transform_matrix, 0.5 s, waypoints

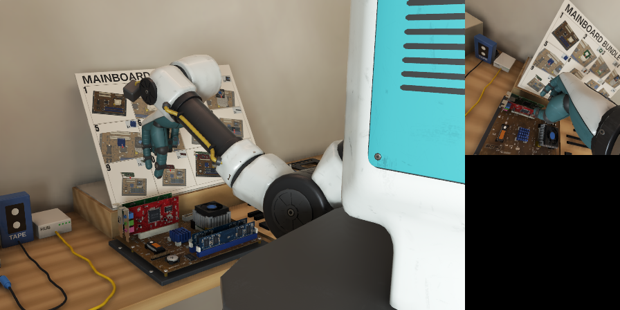R 625 -206 161, 13 4 -99, 95 -30 11, 18, tips 14 24 125, 15 70 126, 7 43 73, -10 40 66, -22 39 59. Base. Camera -104 389 432, 64 -73 -26, -75 -66 1
matrix: 0.296 0.947 0.126 0.625 0.952 -0.303 0.041 -0.206 0.077 0.108 -0.991 0.161; gripper: 0.018; thumb: 0.014 0.024 0.125; index: 0.015 0.070 0.126; middle: 0.007 0.043 0.073; ring: -0.010 0.040 0.066; little: -0.022 0.039 0.059
base: 0.000 0.000 0.000

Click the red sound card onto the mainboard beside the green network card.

done
